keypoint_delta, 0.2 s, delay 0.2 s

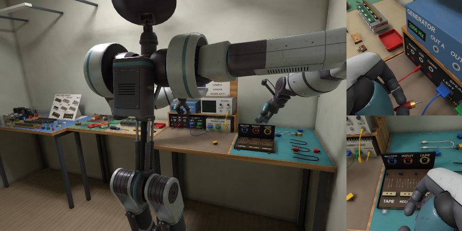R 430 338 1067, -58 81 8, 53 31 79, 10, tips 25 37 133, 26 80 135, 9 54 93. L 74 398 1529, 42 90 14, 75 -26 -61, 0, tips 25 -44 133, 27 -69 135, 9 -56 78. Base. Camera 1383, -1 24 97, 100 6 0

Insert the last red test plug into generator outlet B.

R500500500498499496502502504t500500500i500500500m500500499 L515489531498499517493500510t503481490i504517490m500500500 B500500500
